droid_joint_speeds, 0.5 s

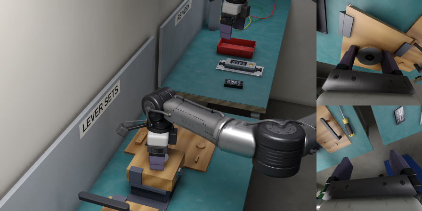R joints 114 8 -92 78 113 -96 71, 516 38 313, 0 0 -100, 0 -100 0, 94. L joints 112 76 -117 90 95 -85 40, 478 549 114, 0 0 -100, 46 -89 -1, 65. Torso joints 247. Camera -11 1336 861, 45 -72 -53, -84 -55 3

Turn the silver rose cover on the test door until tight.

[0.00, 0.00, 0.00, 0.00, 0.00, 0.00, 0.00, 0.00, 0.00, -0.01, 0.00, -0.01, 0.01, 0.00, 2.22, 0.31, 0.002]
